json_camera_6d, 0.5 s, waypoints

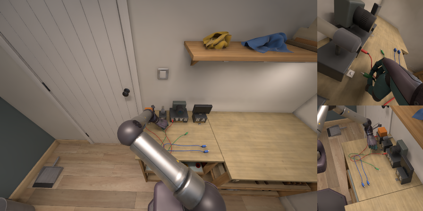R 36 186 927, 1 62 78, 100 5 -5, 0, tips 18 37 105, 19 56 107, 7 45 63, -10 42 56, -22 42 51. Base. Camera 801, 0 -73 -68
{"arm": {"position": [0.036, 0.186, 0.927], "rotation": [0.074, -0.779, 0.622, 0.997, 0.054, -0.051], "gripper": 0.000, "thumb": [0.018, 0.037, 0.105], "index": [0.019, 0.056, 0.107], "middle": [0.007, 0.045, 0.063], "ring": [-0.010, 0.042, 0.056], "little": [-0.022, 0.042, 0.051]}, "base": [0.000, 0.000, 0.000]}

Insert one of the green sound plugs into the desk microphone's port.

{"arm": {"position": [0.037, 0.164, 0.952], "rotation": [0.074, -0.780, 0.622, 0.997, 0.054, -0.050], "gripper": 0.000, "thumb": [0.020, 0.056, 0.094], "index": [0.023, 0.036, 0.092], "middle": [0.007, 0.045, 0.063], "ring": [-0.010, 0.043, 0.056], "little": [-0.021, 0.041, 0.052]}, "base": [0.000, 0.000, 0.000]}
